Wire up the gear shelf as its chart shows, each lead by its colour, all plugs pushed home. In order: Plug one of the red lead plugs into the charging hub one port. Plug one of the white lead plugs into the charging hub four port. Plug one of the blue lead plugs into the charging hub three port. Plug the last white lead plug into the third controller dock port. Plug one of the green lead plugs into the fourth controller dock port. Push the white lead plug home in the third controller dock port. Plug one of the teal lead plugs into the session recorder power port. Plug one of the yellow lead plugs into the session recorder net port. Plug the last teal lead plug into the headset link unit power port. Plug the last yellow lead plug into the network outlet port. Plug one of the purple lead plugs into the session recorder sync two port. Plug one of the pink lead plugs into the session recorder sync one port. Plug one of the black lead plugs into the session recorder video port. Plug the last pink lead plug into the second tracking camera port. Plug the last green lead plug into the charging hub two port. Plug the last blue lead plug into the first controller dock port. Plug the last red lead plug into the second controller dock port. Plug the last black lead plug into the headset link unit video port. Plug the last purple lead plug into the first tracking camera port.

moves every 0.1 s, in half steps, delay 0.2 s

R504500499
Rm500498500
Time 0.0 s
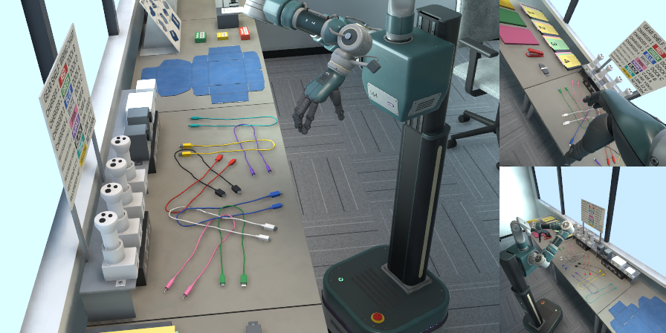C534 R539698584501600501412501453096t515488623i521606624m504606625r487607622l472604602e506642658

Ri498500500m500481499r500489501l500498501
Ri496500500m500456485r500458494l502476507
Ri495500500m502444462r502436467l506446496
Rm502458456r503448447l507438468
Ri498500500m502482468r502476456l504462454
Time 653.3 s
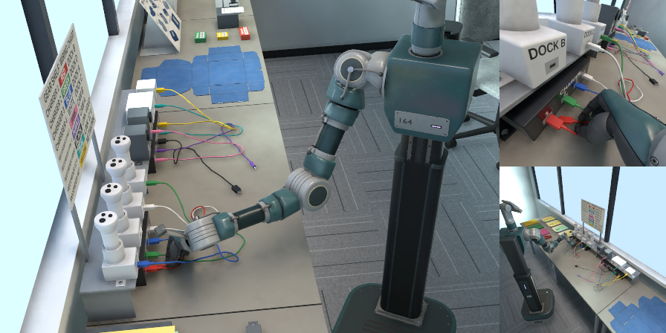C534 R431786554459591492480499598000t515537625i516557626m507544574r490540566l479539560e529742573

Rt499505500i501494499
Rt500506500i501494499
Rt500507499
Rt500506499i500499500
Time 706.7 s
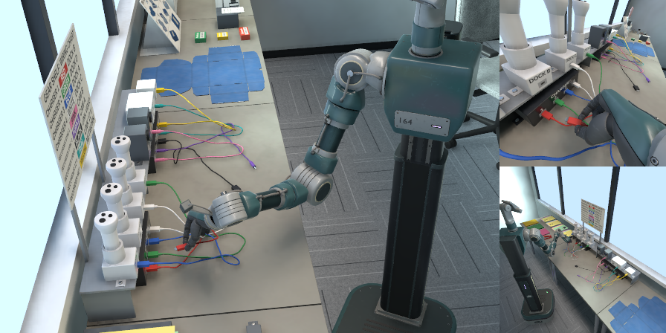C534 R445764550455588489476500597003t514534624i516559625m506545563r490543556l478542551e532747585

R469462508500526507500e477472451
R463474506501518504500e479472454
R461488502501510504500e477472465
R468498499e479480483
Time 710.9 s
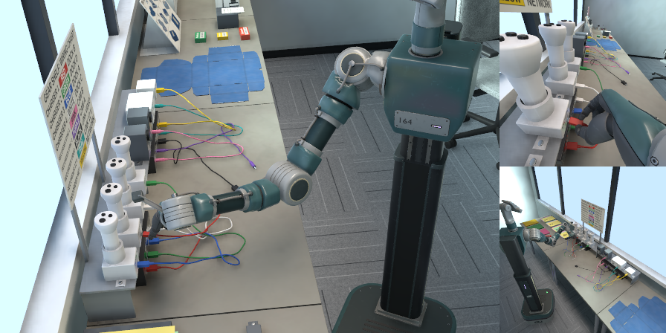C534 R424755551449585508513498599001t514535624i516559625m506545563r490543556l478542551e516729564

hold
R504498499500498500500
hold
Rt504516495i503484494
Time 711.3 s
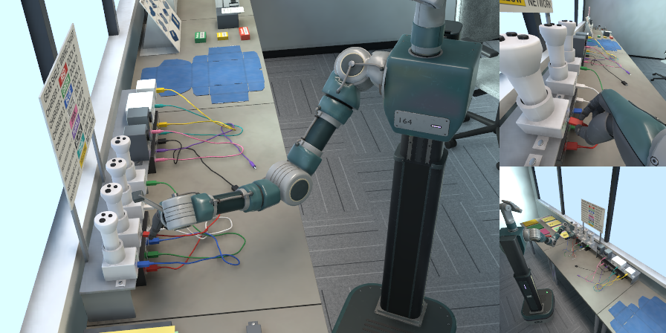C534 R424755551449586508512498599002t514535624i516558625m506545563r490543556l478542551e516729564

R502498499t504510497i502489497
R500498500t503508497i501491497
Rt503508498
Rt502510497i502488496
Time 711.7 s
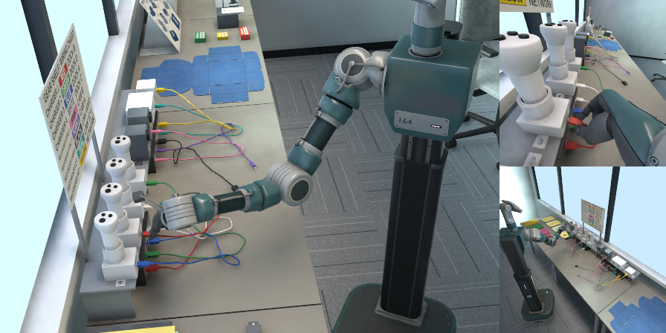C534 R424755550449586508512498599002t515535624i516559626m506545563r490543556l478542551e516729564

Rt502512496i502487495
Rt503514496i503485495
Rt503516495i503483494
Rt503518494i503482493
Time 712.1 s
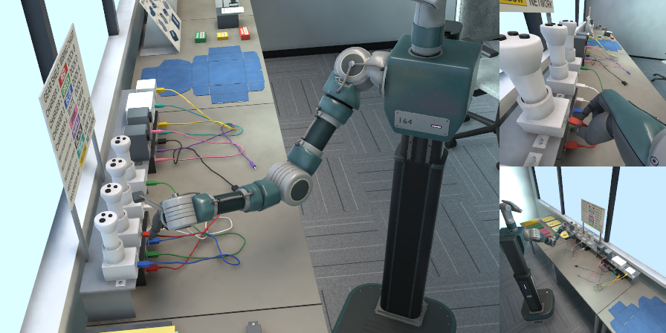C534 R424755550449586508512498599002t515535624i516559625m506545563r490543556l478542551e516729564

Ri503480492
hold
R503498501
R504498502
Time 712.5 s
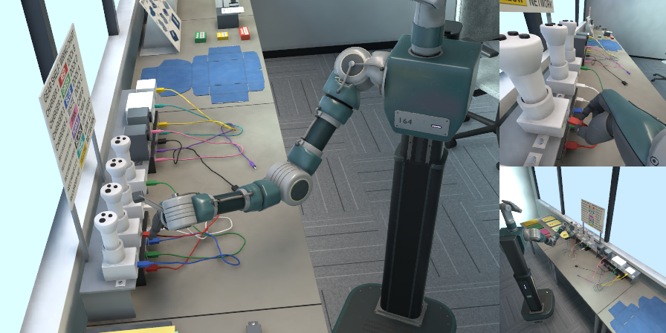C534 R424755550449586508512498599001t515535624i516559626m506545563r490543556l478542551e516729564

R506498501
Rt503512496i503486495
Rt502508498i501491497
hold
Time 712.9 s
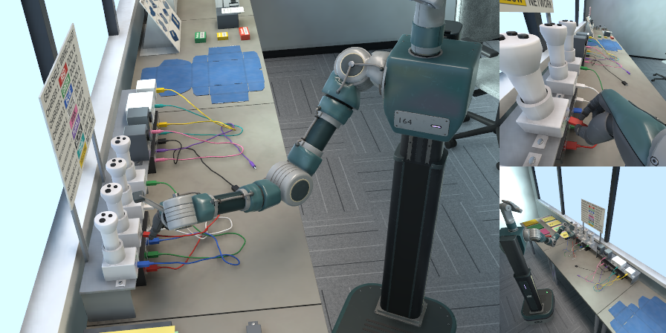C534 R424755550449586507512498599002t515535624i516559626m506545563r490543556l478542551e516730564

Ri501490497
hold
hold
R504498502
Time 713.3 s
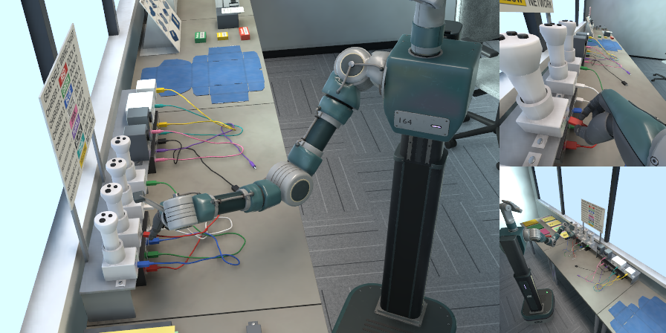C534 R424755550449586508512498599003t515534625i516559626m506545563r490543556l478542551e516730564

hold
R504498499
R504498499
R504498499
hold
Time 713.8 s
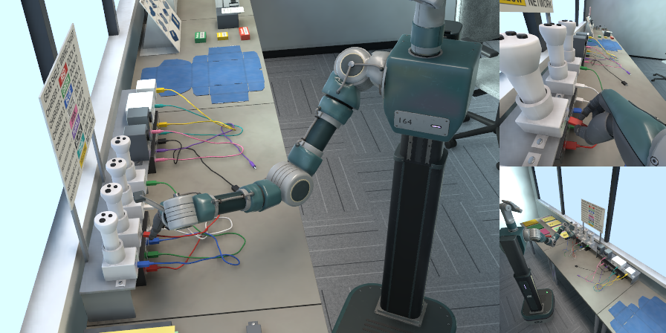C534 R425755550449586507512498599003t515534625i516559626m506545563r490543556l478542551e517730564

hold
R503498501501500497500
R501498502499500496500
R501496502499500496500
